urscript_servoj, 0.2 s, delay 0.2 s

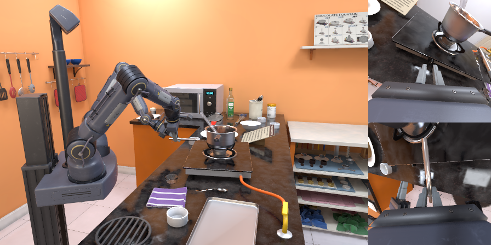R joints -2 39 32 97 -31 42 69, 485 30 1018, 16 40 -90, -34 -84 -43, 12. L joints 17 32 5 125 141 30 -163, 528 179 960, 76 -38 -52, -23 -91 34, 16. Torso joints 546. Base. Camera 256 -1300 1430, 20 95 -24, 98 -21 -1
servoj([-0.0328, 0.6788, 0.5565, 1.6964, -0.5394, 0.7362, 1.1997]) # right
rq_move(227) # right
servoj([0.2932, 0.5521, 0.0864, 2.1758, 2.4600, 0.5285, -2.8506]) # left
rq_move(218) # left
set_torso([0.546])
set_base([0.000, 0.000, 0.0000])

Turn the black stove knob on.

servoj([-0.0324, 0.6785, 0.5564, 1.6977, -0.5396, 0.7346, 1.1996]) # right
rq_move(255) # right
servoj([-0.1609, 0.7088, -0.3489, 2.1555, 2.5889, 0.7027, -3.0262]) # left
set_base([0.000, 0.000, -0.0002])
